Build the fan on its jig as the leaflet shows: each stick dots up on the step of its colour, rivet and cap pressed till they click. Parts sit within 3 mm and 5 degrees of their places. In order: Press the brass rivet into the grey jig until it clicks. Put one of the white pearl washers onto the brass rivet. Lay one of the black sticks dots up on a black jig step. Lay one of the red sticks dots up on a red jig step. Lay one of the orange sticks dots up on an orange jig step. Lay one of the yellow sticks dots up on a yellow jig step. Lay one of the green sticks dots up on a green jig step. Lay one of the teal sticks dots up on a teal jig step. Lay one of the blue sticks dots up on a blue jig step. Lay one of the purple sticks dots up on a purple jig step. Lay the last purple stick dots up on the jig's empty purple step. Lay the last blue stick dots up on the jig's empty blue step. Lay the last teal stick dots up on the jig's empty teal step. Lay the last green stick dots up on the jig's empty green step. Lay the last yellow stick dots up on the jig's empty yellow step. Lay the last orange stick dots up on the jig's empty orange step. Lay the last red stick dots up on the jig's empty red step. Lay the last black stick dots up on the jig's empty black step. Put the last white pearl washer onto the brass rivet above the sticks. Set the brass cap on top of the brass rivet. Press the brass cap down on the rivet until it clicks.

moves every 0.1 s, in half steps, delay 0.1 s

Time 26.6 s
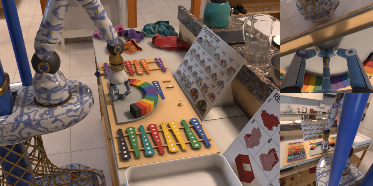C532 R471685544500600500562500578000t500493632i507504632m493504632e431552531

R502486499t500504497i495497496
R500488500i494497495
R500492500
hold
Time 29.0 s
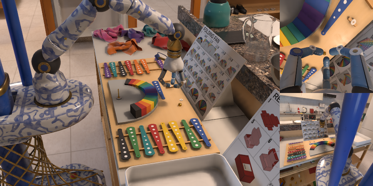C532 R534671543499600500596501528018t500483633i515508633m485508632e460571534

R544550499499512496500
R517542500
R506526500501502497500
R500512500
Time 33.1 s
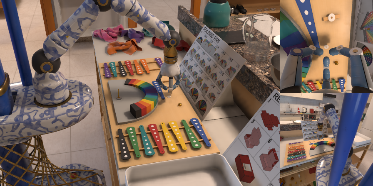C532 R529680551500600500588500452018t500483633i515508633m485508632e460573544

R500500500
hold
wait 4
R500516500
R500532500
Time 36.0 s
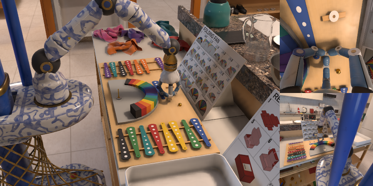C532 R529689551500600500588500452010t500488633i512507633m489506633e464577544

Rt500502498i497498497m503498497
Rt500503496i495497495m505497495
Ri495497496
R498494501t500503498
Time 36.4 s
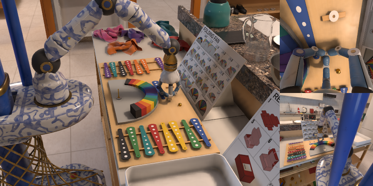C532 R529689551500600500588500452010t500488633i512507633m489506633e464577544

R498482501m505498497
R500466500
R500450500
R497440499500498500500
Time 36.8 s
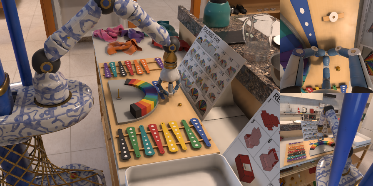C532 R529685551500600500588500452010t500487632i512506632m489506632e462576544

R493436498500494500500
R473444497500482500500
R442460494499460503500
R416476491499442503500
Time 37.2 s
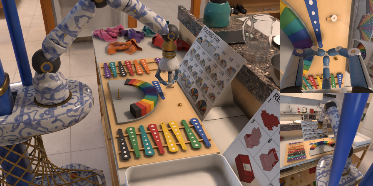C532 R526672551501600500591499458010t500487632i512506632m489506632e455568542

R398488489500430500500
R389496488501424502500
R387500489499422503500
R387500489499420503500
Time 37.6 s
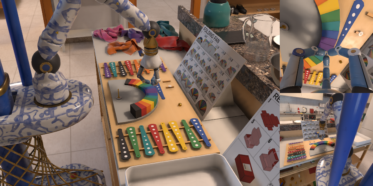C532 R505669548501600500600499507010t500487632i512506632m489506632e440557536

R386500487501422502500
R395504488501426502500
R407508490499434503500
R431510493499452503500
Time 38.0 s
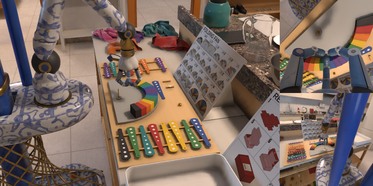C532 R481669545502600500579498561010t500487632i512506632m489506632e423550531

R464510494499474503500
R489508498
R496504500
R498500501501500502500
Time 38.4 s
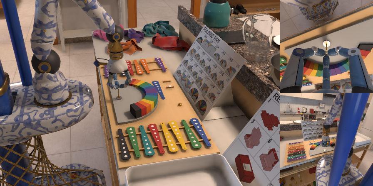C532 R471671544501600500563500578010t500487632i512506632m489506632e418548531

hold
hold
hold
hold
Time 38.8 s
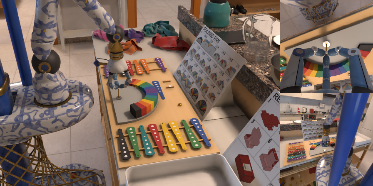C532 R471671544500600500563500578010t500487632i512506632m489506632e418548531

hold
R499504498
R499510498
R500510500
R500510500
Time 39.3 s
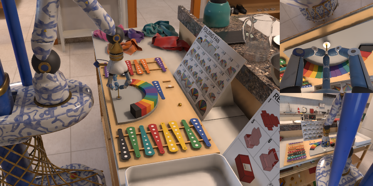C532 R471673544500600500563500578010t500487632i512506632m489506632e419549531

R500508500
R500506500
R500502500
hold
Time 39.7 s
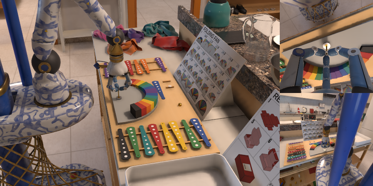C532 R471674544500600500563500578010t500487632i512506632m489506632e420549531

hold
hold
R500508500
R500518500
R500528500
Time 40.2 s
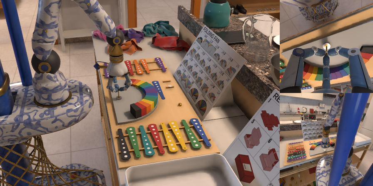C532 R471676544500600500563500578010t500487632i512506632m489506632e421549531

R500532500
R500532500
R498526501
R498516501
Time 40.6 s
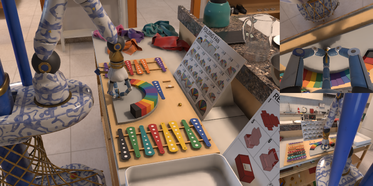C532 R471683544500600500563500578010t500487632i512506632m489506632e428551532

R500508500
hold
hold
Ri494498497m504497497
hold
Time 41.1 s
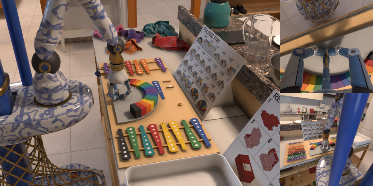C532 R471684544500600500563500578010t500487632i512506632m489506632e430552533

Rt500502499i496499498m503498498
R500502500t500501499i499499499m502499499
Rt500499500i501500500m500501500
Rt500498500i502501500m499501500
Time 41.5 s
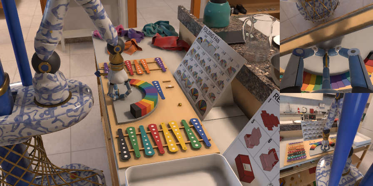C532 R471684544500600500563500578010t500487632i511507633m488506633e430552533

Rt500497500i502501500m498501500
Rt500494500i505503500m495503500
R500498500t500489500i509506500m490506500
R500488500t500488500i510506500m489507500
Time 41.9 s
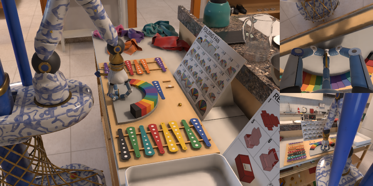C532 R471685544500600500563500578016t500484632i514508633m487507633e430552533

R500474500m492505500
R500458500
R499448503500502500500i502501500
R499452520500514500500
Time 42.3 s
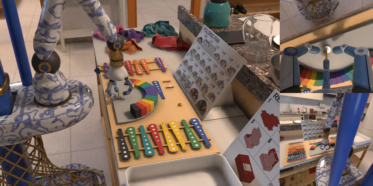C532 R471679544500600500562500578039t500472632i523513633m476514633e425550532

R500462545500530500500
R501478577500550500500
R500490603500566500500
R500498615501574502500
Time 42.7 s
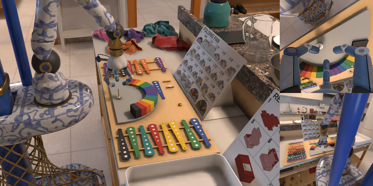C532 R471671554501600500578500562040t500472632i524514633m476514633e418549533

R499500618502578499500
R497500618502578499500
R497500618502578499500
R498502620502578499500
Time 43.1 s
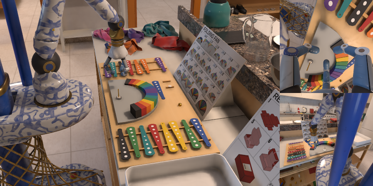C532 R470670579500600499600500509040t500472632i524514633m476514633e424551542

R498502622502578499500
R498508620504578499500
R497518614503574497500
R498536599501564497500
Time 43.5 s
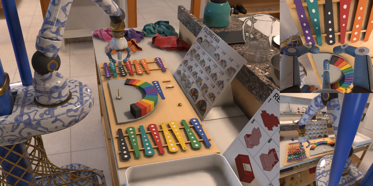C532 R469671606500600499587500452040t500472632i524514633m476514633e429557556

R500550581502552499500
R501540549504532499500
R501524521504514499500
R500510504502504499500
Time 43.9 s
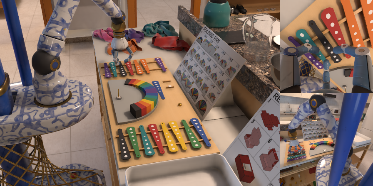C532 R468679623500600499563499422040t500472632i524514633m476514633e432565571

hold
hold
R502500499
hold
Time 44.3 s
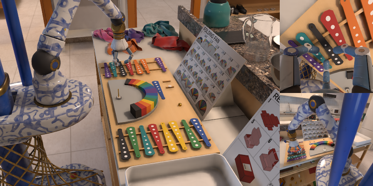C532 R468680624500600500561500421040t500472632i524514633m476514633e432566572

hold
hold
R497512499
R496524500
R496528501
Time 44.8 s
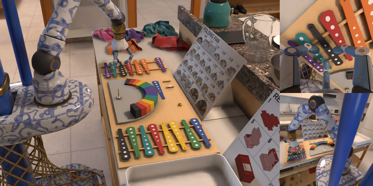C532 R468681624500600500561500421040t500472632i524514633m476514633e432567572

R498526501
R498520501
R500512500
R500504500
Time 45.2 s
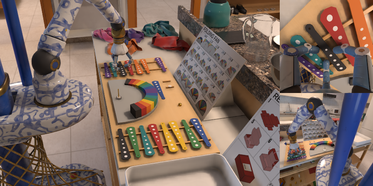C532 R467687624500600500561500421040t500472632i524514633m476514633e433569575

hold
R500500500501500502500
hold
hold
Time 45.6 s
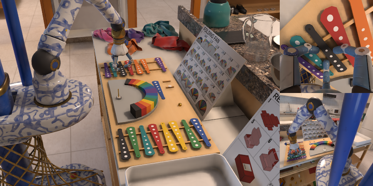C532 R467688624500600500561500421040t500472632i524514632m476514633e434569575

Rt500504500i498499500m502499500
Rt500506500i496498500m504498500
hold
Rt500504500i496498500m504497500
Ri499499500m504497500
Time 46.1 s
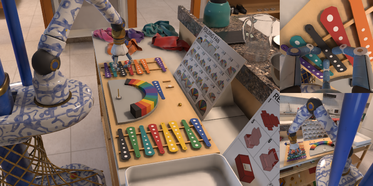C532 R467688624500600500561500421032t500477632i521512632m479512633e434569575

Rt500503500i501500500m504498500
Rt500501500i499500500m501500500
Rt500501498i494497497m504498497
R499498498t500501498
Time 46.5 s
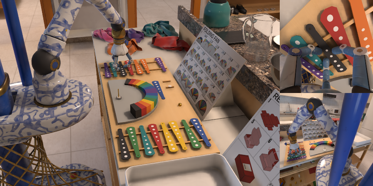C532 R467687624500600500561500421028t500479633i521512633m482510633e434569574

R500488496500496500500t500502499m505498498
R501472491500490500500t500502499i495497498
R500450477500470500500
R501432461501450502500
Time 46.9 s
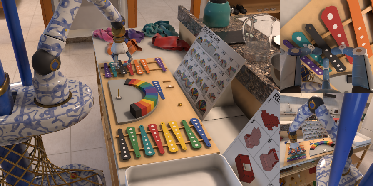C532 R468683622500600500566500425026t500479632i520511632m483508632e433567573

R502430448501436502500
R502442442501430502500
R501464440501426502500
R503482439501424502500
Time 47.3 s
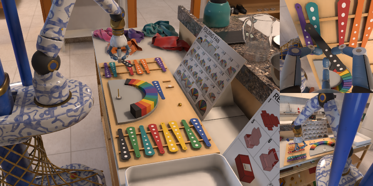C532 R468670611499600501594501465026t500479632i520511632m483508632e430559559

R503494439499424503500
R503498439501426502500
R503500439501426502500
R503500439501424502500
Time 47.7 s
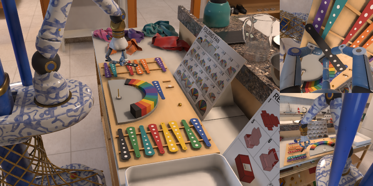C532 R469668597498600502598501522026t500479632i520511632m483508632e429555549

R503500439501424502500
R503500439501426502500
R501500440503426501500
R501500440503426501500
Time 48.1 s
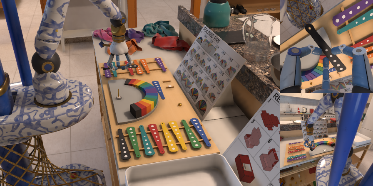C532 R470669584497600501570501571026t500479632i520511632m483508632e428552541

R503498439502424499500
R503500439503424501500
R503500439503426501500
R502502442503428501500
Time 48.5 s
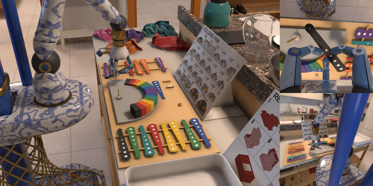C532 R470669570496600502520499598026t500479632i520511632m483508632e425550535

R500506449500434500500
R501512457500446500500
R501512474500468500500
R500510489500486500500
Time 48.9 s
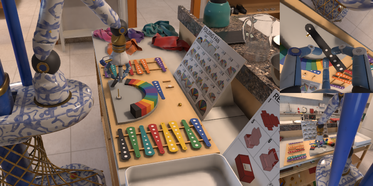C532 R471671560495600501476497597026t500479632i520511632m483508632e424550531

R499506498
hold
hold
hold
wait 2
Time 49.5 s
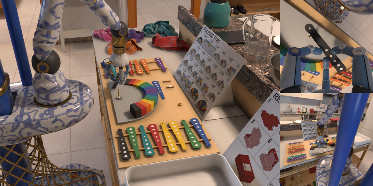C532 R471672559495600501473498596026t500479632i520511632m483508632e425550531

hold
R510500505
R521502509501500497500
R525506510
R520508508501500497500
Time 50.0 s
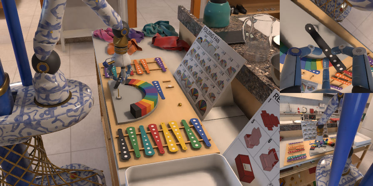C532 R474672561496600501472497596026t500479632i520511632m483508632e426551531

R510510505
R503510503
R502508499
hold
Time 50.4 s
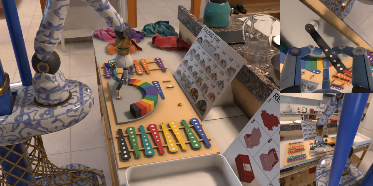C532 R476674562497600502472497596026t500479632i520511632m483508632e430552532

R500502500
hold
hold
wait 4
R500508500
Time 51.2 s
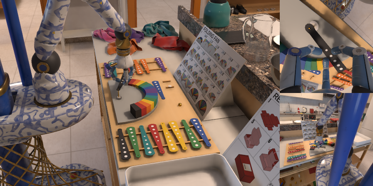C532 R476675562497600502472497596026t500479632i520511632m483508632e431552532

R500516500
R500524500
R500528500
R500528500
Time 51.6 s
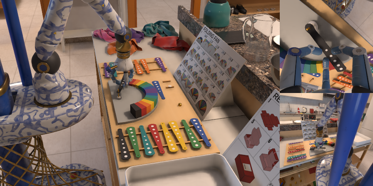C532 R476679562497600502473497596026t500479632i520511632m483508632e433553532

R500524500
R499516498
R499506498
hold
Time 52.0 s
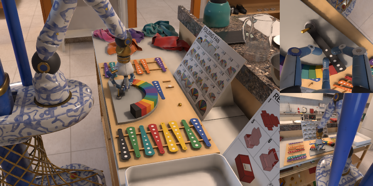C532 R476684561497600502473497596026t500479632i520511632m483508632e438555533

hold
R500502500t500501500i495498498m503500499
Rt500498501i499500499m499502500
Rt500494501i503502500m494505501
R500500500t500493501i504503500m493506501
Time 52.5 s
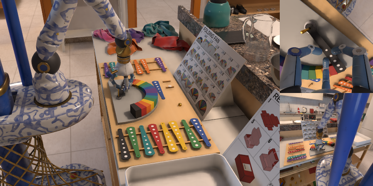C532 R476684561497600502473497596026t500479632i520511632m483508632e438555533

R503500501i505503500m493505500
R503498501i503502500m497502500
R501486502i501501500
R502470510500498500500
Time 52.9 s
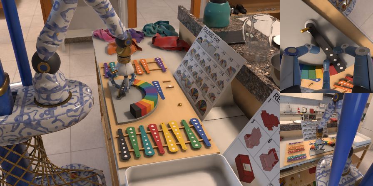C532 R476683562497600502473497596040t500472633i525514632m476514632e438556533

R506450532500494500500
R509438559500488500500
R511452592501484497500
R515476616501480497500
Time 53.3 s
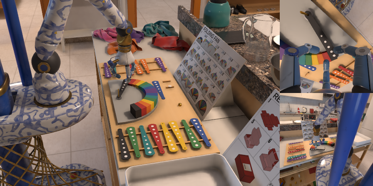C532 R477672571497600502467498594040t500472633i525514632m476514632e433553534

R518492628499476498500
R515498633499476496500
R515506631500476496500
R515516627501476497500
